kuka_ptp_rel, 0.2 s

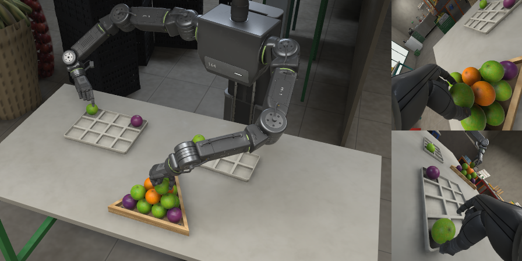R joints 64 84 -106 58 164 -72 -123, 351 -550 70, 8 18 -98, 43 88 20, 46, tips 13 -1 105, 13 79 106, 5 36 62, -9 33 56, -18 33 50. L joints 68 22 -69 61 92 -63 -47, 615 53 134, 0 0 -100, -25 97 0, 31, tips 12 -8 105, 12 -67 105, 5 -38 53, -8 -35 47, -18 -35 43. Torso joints 781. Base. Camera 1379 689 1191, -64 -42 -64, -56 83 1

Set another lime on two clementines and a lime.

R: PTP_REL {A1 -14.74, A2 -4.13, A3 12.78, A4 -4.79, A5 1.47, A6 -0.14, A7 -2.83}
R: GRIP(30.6)
R: SET_thumb({thumb_x 0.0, thumb_y 8.7, thumb_z 0.0})
R: SET_index({index_x 0.0, index_y -8.9, index_z 0.0})
L: PTP_REL {A1 -0.11, A2 -0.07, A3 0.02, A4 -0.14, A5 -0.04, A6 0.07, A7 -0.13}
L: SET_thumb({thumb_x 0.0, thumb_y 9.2, thumb_z 1.0})
L: SET_index({index_x -1.0, index_y -9.2, index_z 1.0})
L: SET_ring({ring_x 0.0, ring_y 1.8, ring_z 0.0})
